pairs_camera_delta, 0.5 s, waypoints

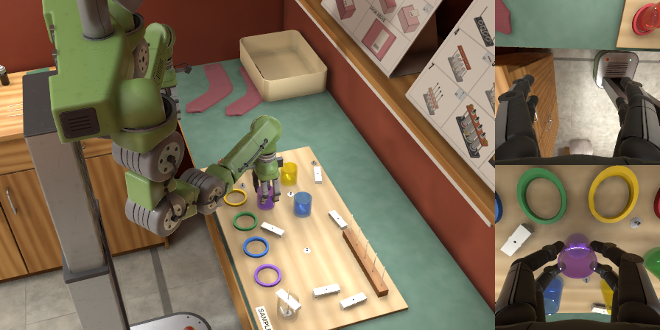R 57 90 1802, 2 76 65, -29 -62 73, 37, tips 19 -26 146, 18 27 146, -18 27 146, -18 -27 146. L -264 -201 1927, 1 76 65, 29 62 -73, 126, tips 18 74 147, 18 -74 147, -18 -74 147, -18 74 147. Base. Camera 1301, -2 -76 -65

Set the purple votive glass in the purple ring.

R: position x=-1 y=+12 z=-64 rotation rx=+0.1 ry=+0.0 rz=+0.0 grip=-15 thumb thumb_x=-1 thumb_y=+12 thumb_z=-4 index index_x=+0 index_y=-19 index_z=-6 middle middle_x=+0 middle_y=-20 middle_z=-6 ring ring_x=+0 ring_y=+20 ring_z=-6 | L: position x=+0 y=+0 z=+0 | base forward=+0 left=+0 turn_left=+0.0
